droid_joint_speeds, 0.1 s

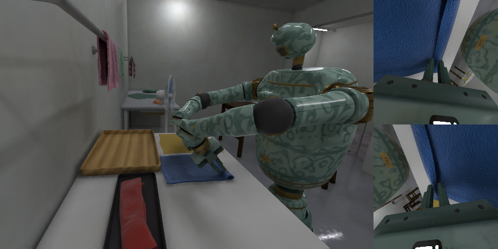R joints 83 21 -90 81 157 -127 17, 394 -90 30, -65 1 -76, 76 0 -65, 13. L joints 96 15 -111 79 162 -108 2, 394 66 30, -65 -1 -76, -76 -1 65, 11. Torso joints 298. Base. Camera 693 702 386, -23 -94 -26, -97 22 6

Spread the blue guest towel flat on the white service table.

[0.12, 0.14, 0.11, 0.36, -0.34, 0.15, 0.10, 0.88, 0.20, 0.10, 0.06, 0.32, -0.41, 0.26, 0.12, 0.90, 0.000, 0.000, 0.000, 0.00]
